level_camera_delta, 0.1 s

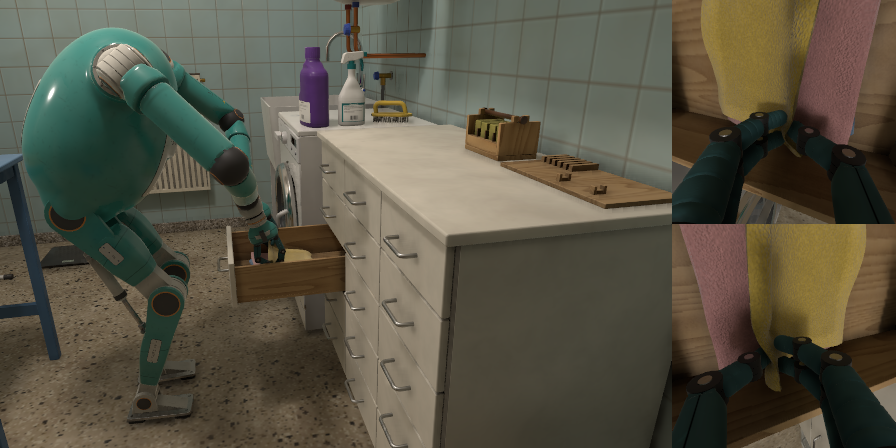R -191 636 1423, 33 94 8, 92 -34 21, 0, tips 0 -19 145, 12 -1 145, -12 -1 144. L -237 634 1609, 32 94 8, -92 33 -21, 0, tips 0 11 147, 12 -5 147, -12 -6 147. Base. Camera 1133, 0 34 94, 100 1 0

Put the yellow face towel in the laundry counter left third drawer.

R483516496498500506499t500513494i500490494m500493497 L483517497499500506500t500480490i500515493m500515493 B500500500
